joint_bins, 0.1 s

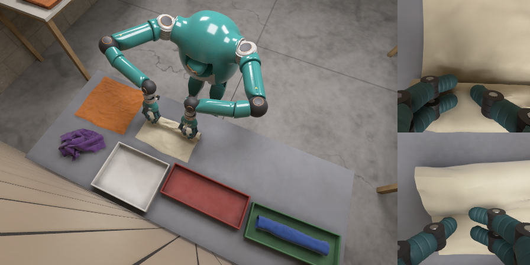R joints 107 62 -84 114 76 -75 -11, 513 -135 56, 26 1 -97, 0 100 1, 12, tips 0 -16 146, 12 13 147, -12 14 146. L joints 106 55 -80 111 -105 79 -9, 513 93 56, 26 -1 -97, -2 -100 0, 13, tips 0 16 145, 12 -15 147, -12 -14 146. Torso joints 408. Base. Camera 929 320 1116, -39 -15 -91, -40 91 2

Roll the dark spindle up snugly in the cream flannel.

128 128 128 127 128 128 127 29 128 128 128 128 128 128 128 128 128 128 128 128 127 128 128 128 28 128 128 128 128 128 128 128 127 129 128 128 128 128
